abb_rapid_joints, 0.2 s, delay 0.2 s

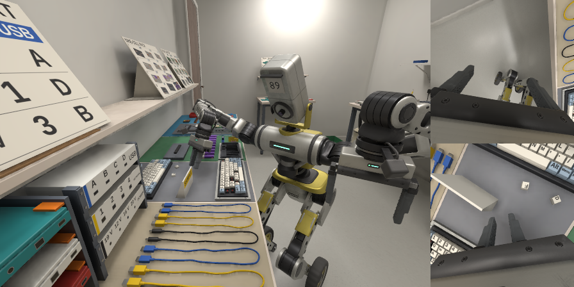R joints 144 60 -122 126 -82 79 67, 404 -244 860, 40 -4 -92, -12 -99 -1, 26. L joints 150 55 -126 90 -58 106 -140, 400 340 953, 0 0 -100, 19 -98 0, 110. Torso joints 164. Base. Camera 865 384 1239, -64 -68 -35, -72 69 -4
T_ROB_R: MoveAbsJ [144.3,60.0,-122.4,125.8,-82.0,79.1,67.0], vmax, fine, tool0;
T_ROB_R: g_MoveTo 26.0;
T_ROB_L: MoveAbsJ [150.3,54.9,-126.4,89.6,-58.4,106.3,-140.2], vmax, fine, tool0;
T_ROB_L: g_MoveTo 110.0;
Set_torso [163.7];
Set_base [0.0,0.0,0.0];

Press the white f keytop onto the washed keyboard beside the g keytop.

T_ROB_R: MoveAbsJ [136.8,58.4,-124.5,112.7,-91.3,82.2,77.8], vmax, fine, tool0;
T_ROB_L: MoveAbsJ [150.2,54.9,-126.5,89.7,-58.5,106.2,-140.2], vmax, fine, tool0;
